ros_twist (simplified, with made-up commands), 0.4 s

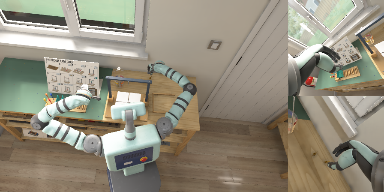R 640 -308 177, 0 4 -100, 100 3 0, 29, tips 13 18 104, 20 61 105, 6 60 105. L 379 198 420, 17 0 -98, -98 0 -17, 15, tips 12 -25 104, 20 -53 105, 5 -53 105. Base. Camera -348 122 1486, 50 -20 -84, -27 -96 7

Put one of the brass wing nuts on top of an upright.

right_twist: {linear: {x: 0.101, y: -0.071, z: -0.196}, angular: {x: -0.06, y: -0.01, z: 0.38}}
right_gripper: {position: 0.030}
right_thumb: {thumb_x: 0.000, thumb_y: 0.000, thumb_z: 0.000}
right_index: {index_x: 0.000, index_y: 0.000, index_z: 0.000}
right_middle: {middle_x: 0.000, middle_y: 0.000, middle_z: 0.000}
left_twist: {linear: {x: 0.000, y: 0.000, z: 0.000}, angular: {x: 0.00, y: 0.00, z: 0.00}}
left_gripper: {position: 0.015}
left_thumb: {thumb_x: 0.000, thumb_y: 0.000, thumb_z: 0.000}
left_index: {index_x: 0.000, index_y: 0.000, index_z: 0.000}
left_middle: {middle_x: 0.000, middle_y: 0.000, middle_z: 0.000}
cmd_vel: {linear: {x: 0.000, y: 0.000}, angular: {z: 0.000}}
